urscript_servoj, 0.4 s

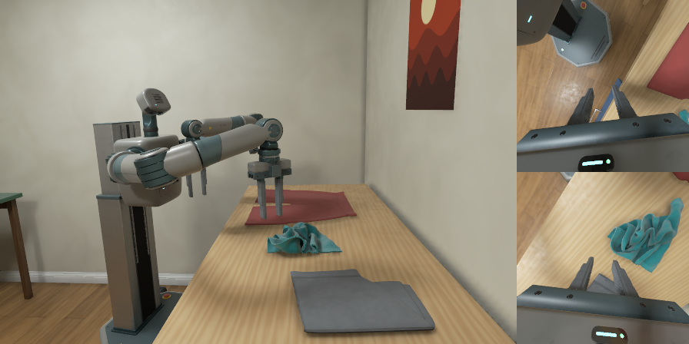R joints 98 45 -81 83 -87 104 -93, 671 -338 959, 0 0 -100, 74 67 0, 44. L joints 106 -4 -80 120 108 -90 77, 314 -115 958, 0 0 -100, 74 67 0, 44. Torso joints 572. Base. Camera 899 -1303 1276, -26 95 -18, 97 26 -4
servoj([1.7024, 0.7791, -1.4223, 1.4499, -1.5107, 1.8193, -1.6165]) # right
rq_move(167) # right
servoj([1.8501, -0.0658, -1.3945, 2.0941, 1.8846, -1.5683, 1.3445]) # left
rq_move(167) # left
set_torso([0.572])
set_base([0.000, 0.000, 0.0000])

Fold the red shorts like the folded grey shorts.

servoj([1.7012, 0.7775, -1.4230, 1.4455, -1.5115, 1.8190, -1.6196]) # right
servoj([1.8489, -0.0651, -1.3953, 2.0913, 1.8845, -1.5691, 1.3411]) # left
set_base([0.017, -0.033, 0.1074])
